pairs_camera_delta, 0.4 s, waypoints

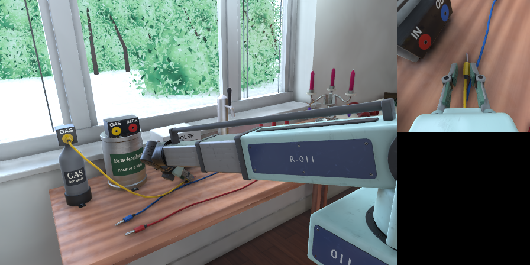R -50 172 1051, 42 45 79, 85 11 -52, 26. Base. Camera 1269, -5 -96 -29

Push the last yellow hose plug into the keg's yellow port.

position x=-6 y=+5 z=+4 | base forward=+0 left=+0 turn_left=+0.0
